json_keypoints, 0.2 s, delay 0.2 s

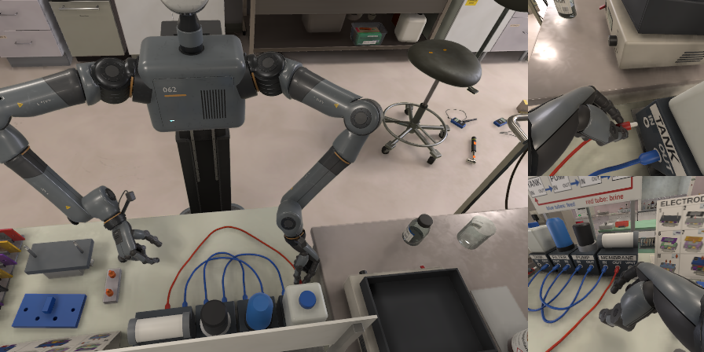R 411 -168 953, 6 67 -74, 100 -10 -1, 19, tips 26 20 124, 26 72 125, 6 40 65, -13 38 59. L 533 274 904, 60 -33 -73, 5 -89 45, 0, tips 21 -32 126, 24 -57 125, 6 -40 65, -13 -38 59. Base. Camera 918 36 1937, -61 14 -78, 15 99 6
{"right": {"points": [403.5, -249.0, 1041.7, 391.4, -166.4, 953.2, 430.7, -170.3, 953.0], "thumb": [25.7, 20.1, 123.7], "index": [25.8, 71.9, 124.8], "middle": [5.6, 40.2, 64.6], "ring": [-13.0, 37.7, 58.8]}, "left": {"points": [460.9, 313.7, 991.1, 533.1, 264.6, 908.2, 532.1, 282.5, 899.1], "thumb": [21.3, -32.1, 125.6], "index": [24.4, -57.4, 125.4], "middle": [5.6, -40.0, 64.9], "ring": [-13.0, -37.6, 59.0]}, "base": [0.0, 0.0, 0.000]}

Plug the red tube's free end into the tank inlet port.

{"right": {"points": [403.8, -249.4, 1041.4, 391.6, -166.8, 953.0, 431.0, -170.7, 952.7], "thumb": [26.4, 20.1, 123.8], "index": [25.7, 72.3, 124.5], "middle": [5.6, 40.3, 64.5], "ring": [-12.7, 37.7, 58.9]}, "left": {"points": [482.9, 313.0, 1001.3, 548.5, 263.6, 913.2, 546.9, 281.4, 904.3], "thumb": [21.6, -37.5, 124.5], "index": [24.4, -52.4, 124.0], "middle": [5.6, -40.0, 64.8], "ring": [-12.7, -37.6, 59.8]}}
